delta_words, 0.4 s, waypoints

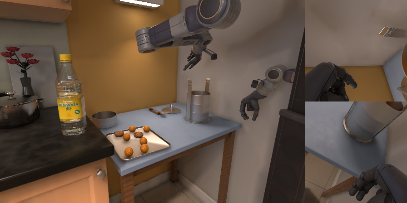R 478 296 799, 7 99 -15, -41 17 89, 25, tips 15 26 124, 23 67 125, 6 67 125, -10 40 66, -21 39 59. L 216 74 1065, -52 75 41, -57 4 -82, 41, tips 15 -8 124, 15 -85 126, 6 -43 74, -10 -40 66, -21 -39 59. Base. Camera 403, 0 26 97, 100 0 0

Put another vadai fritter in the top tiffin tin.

R right 0 tipaway 0 open 1t500500500i500502500m500500500r500500499l500500500 L left 62 up 4 near 74 tipnear 3 ccw 11 tipright 2 close 1t500500500i500500500m500500500r500500500l500500500 B500501500
